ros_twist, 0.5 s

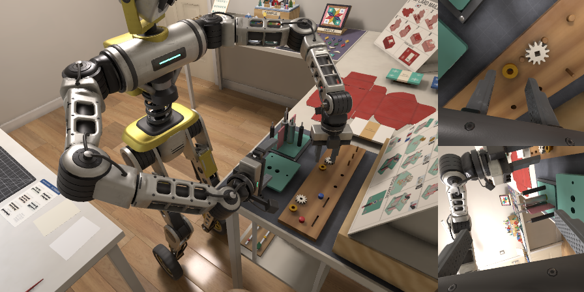R 445 36 186, -12 98 -17, 2 -17 -99, 110. L 503 261 70, 0 0 -100, 75 66 0, 40. Base. Camera 763 -420 715, -57 50 -65, 71 70 -8

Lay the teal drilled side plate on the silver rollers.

right_twist: {linear: {x: 0.000, y: 0.000, z: 0.000}, angular: {x: 0.00, y: 0.00, z: 0.00}}
right_gripper: {position: 0.110}
left_twist: {linear: {x: 0.000, y: -0.003, z: -0.060}, angular: {x: 0.00, y: 0.00, z: 0.02}}
left_gripper: {position: 0.040}
cmd_vel: {linear: {x: 0.000, y: 0.000}, angular: {z: 0.000}}
